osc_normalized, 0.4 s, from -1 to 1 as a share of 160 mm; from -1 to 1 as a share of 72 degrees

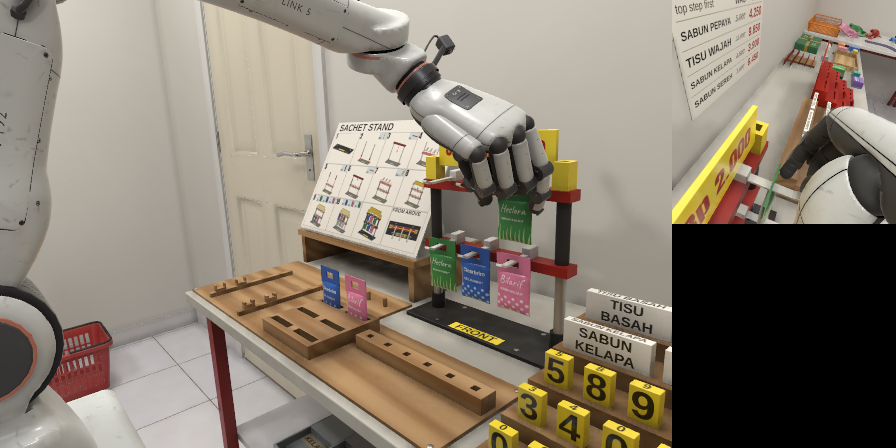R 690 -108 241, 41 2 -91, -1 -100 -2, 38, tips 21 25 176, 21 108 178, 9 62 105, -14 57 93, -30 55 85. Base. Camera 89 -515 376, 57 79 -22, 80 -60 -7

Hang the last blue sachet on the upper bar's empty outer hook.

[-0.351, 0.208, 0.013, 0.000, 0.000, 0.000, 0.43, 0.000, 0.000, 0.000, 0.000, 0.000, 0.000, 0.000, 0.000, 0.000, 0.000, 0.000, 0.000, 0.000, 0.000, 0.000, 0.000, 0.000, 0.000]
